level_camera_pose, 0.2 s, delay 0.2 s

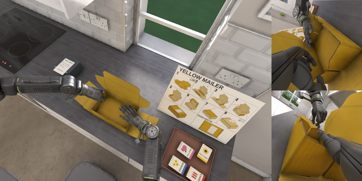R -5 834 278, -42 88 24, -53 -45 72, 25, tips 48 87 63, 23 121 81, 4 129 86, -15 121 82, -33 105 69. L -164 775 389, 22 90 37, -91 6 40, 16, tips 14 -19 91, 14 -59 92, 5 -36 59, -8 -34 51, -19 -34 46. Base. Camera 844, 5 87 49, 100 -5 0
R499708319458588524447455572025t500500500i500500500m500500500r500500500l500500500 L459694347522590537409506540016t500500500i500500500m500500500r500500500l500500500 B500500500

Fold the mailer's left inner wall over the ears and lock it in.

R499710319457587524448454572025t501500500l500498502 L453683344512598513403509522015i500499500m500500503r500500503l501501503
